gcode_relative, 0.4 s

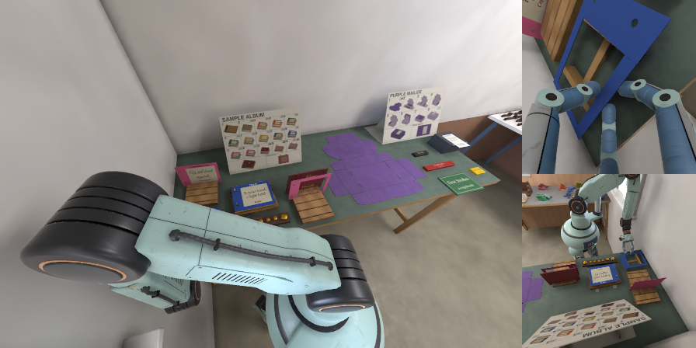R 375 169 29, 67 -37 -64, -56 31 -77, 25, tips 0 -20 147, 18 10 147, -18 10 147. Base. Head -43 50. Camera 27 157 731, 47 -45 -76, -69 -73 0

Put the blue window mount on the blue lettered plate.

G91 G1 X-17.2 Y9.8 Z4.7 A0.0 B0.0 C0.0 S24.0
